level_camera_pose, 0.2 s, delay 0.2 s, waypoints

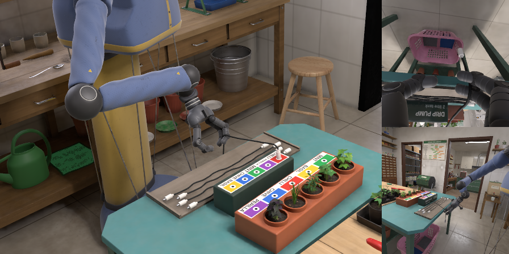R 24 1092 1843, 42 81 -41, 71 -1 70, 36, tips 0 -27 158, 15 32 160, -15 32 159. Base. Camera 1878, -3 47 88, 100 7 0
R506773711542581459571499570036t500500500i500500500m500500500 B500500500

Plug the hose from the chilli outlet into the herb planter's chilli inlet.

R507774710533588465573499568032i500495501m500495501
